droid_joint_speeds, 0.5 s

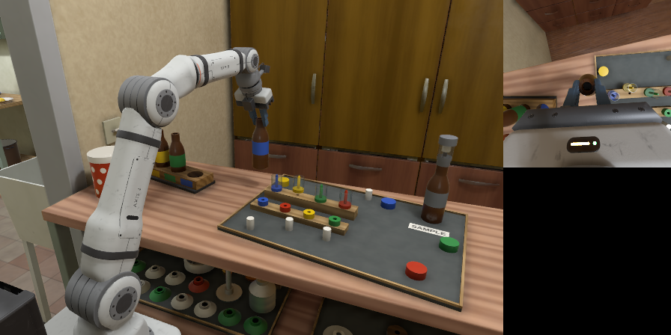R joints 8 21 67 0 66 0, 702 -84 1368, 44 -5 -90, -13 -99 0, 27. Torso joints 590. Base. Camera -335 -500 1662, 85 37 -38, 39 -92 -1

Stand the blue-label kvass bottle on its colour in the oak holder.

[-0.41, -0.23, 0.29, -0.18, -0.05, 0.38, 1.00, 0.000, 0.000, 0.000, 0.000]
